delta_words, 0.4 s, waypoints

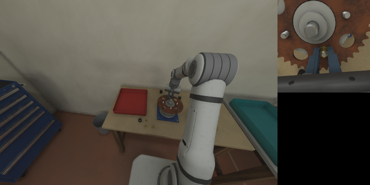R 265 559 560, 0 100 0, -94 0 35, 14. Base. Head 10 42. Camera 703, 0 67 74, 100 0 0

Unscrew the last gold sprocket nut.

R down 1 tipaway 0 open 15 E499500
